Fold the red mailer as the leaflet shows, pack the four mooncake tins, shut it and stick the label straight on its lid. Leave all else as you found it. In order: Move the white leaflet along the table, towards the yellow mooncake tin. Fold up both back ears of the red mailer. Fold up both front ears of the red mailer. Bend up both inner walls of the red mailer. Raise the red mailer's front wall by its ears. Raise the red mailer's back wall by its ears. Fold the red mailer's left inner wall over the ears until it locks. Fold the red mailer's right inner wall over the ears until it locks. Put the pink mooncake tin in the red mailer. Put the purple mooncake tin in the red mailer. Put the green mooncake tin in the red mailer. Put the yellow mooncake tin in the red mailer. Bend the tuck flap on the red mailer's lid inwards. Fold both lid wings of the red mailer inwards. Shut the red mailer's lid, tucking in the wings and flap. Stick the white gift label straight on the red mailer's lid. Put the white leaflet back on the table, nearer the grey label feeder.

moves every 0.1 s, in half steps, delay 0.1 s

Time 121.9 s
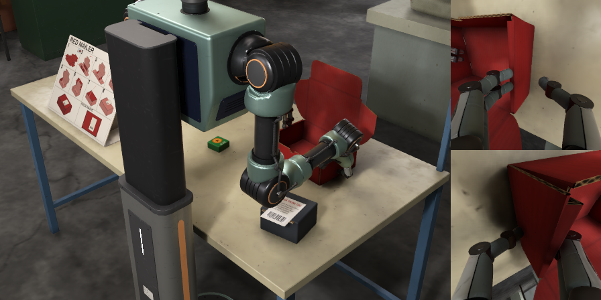C532 R585754629505583555444456571006t500489642i512510644m488513645e522708545 L545742681527590467444543571039t500529645i512472646m488472646e471702649

Rt500516493i500492497m500485494
R498500501t500517492i500491496m500483493
R498506501t500518491i500490496
R497510503i500489496m500481492
R497516503
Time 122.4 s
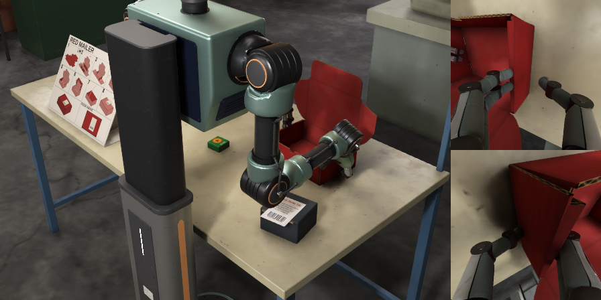C532 R585754629505583555444456571004t500490643i512510645m488514646e522708545 L545742681527590467444543571039t500529645i512472646m488472646e471702649

R497520503503500500500t500518490i500487495m500480491 Li500503501
R496522501510504499500t500518491i500486494m500478490 Lm500504500
R493524501519510497500
R490528501525514495500t500518491i500483492
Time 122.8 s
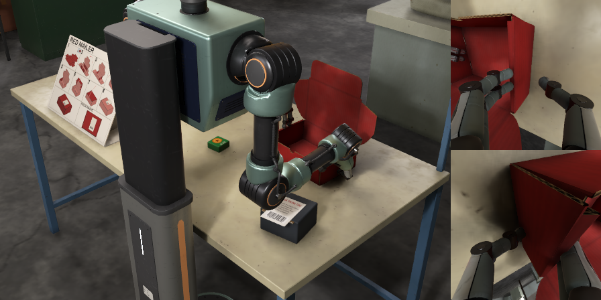C532 R585755629508580559445454570003t500492641i512511645m488514646e522708543 L545742681527591467444542571039t500529645i512472647m488472647e471702649

R490530501529514494500
R490532501533512493500
R490536501533510493500
R492536499526504497500
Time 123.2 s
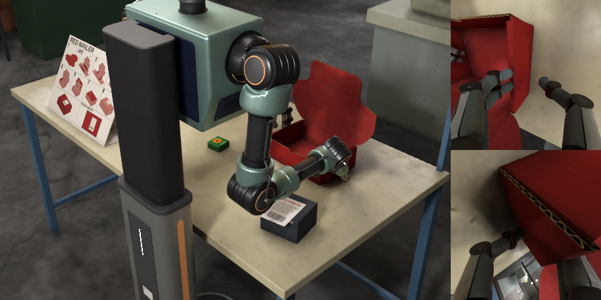C532 R585755629519570569450446568005t500490642i512510643m488515647e515708538 L544742681527590467444543571040t500529645i512472647m488472647e471702649

R493538498517496499500
R494538499
Li500503500
Rt500517493i500489497m500481492 Li500503500m500503500
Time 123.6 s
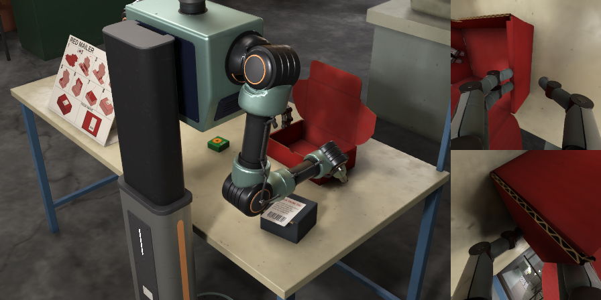C532 R585755629524565572455441568007t500489642i512509643m488516648e512707536 L544742681527590467444543571039t500529645i512472647m488473647e471702649

Rt500506498i500496499m500494498
R494540499t500499500i500501500m500501500 Li500503500
Rt500499500m500501500
R493538498
hold
